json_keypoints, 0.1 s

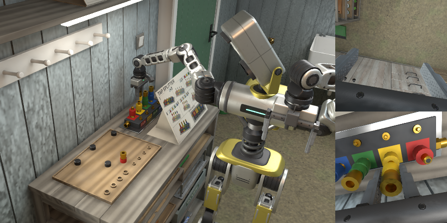R -196 -677 959, 0 0 -100, 100 1 0, 30. L 381 135 1311, 0 0 -100, 0 100 0, 110. Base. Camera 1250 156 1857, -78 -35 -51, -44 89 6
{"right": {"points": [-196.0, -677.6, 1079.2, -220.9, -677.7, 959.2, -171.2, -677.2, 959.2]}, "left": {"points": [380.7, 135.6, 1431.2, 380.8, 200.5, 1311.2, 380.9, 70.5, 1311.3]}, "base": [0.0, 0.0, 0.000]}

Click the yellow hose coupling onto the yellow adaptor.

{"right": {"points": [-195.3, -678.3, 1067.2, -213.4, -678.4, 947.3, -177.7, -678.1, 947.2]}, "left": {"points": [380.6, 135.5, 1431.3, 380.7, 200.5, 1311.2, 380.8, 70.5, 1311.3]}, "base": [-0.2, 0.0, 0.000]}
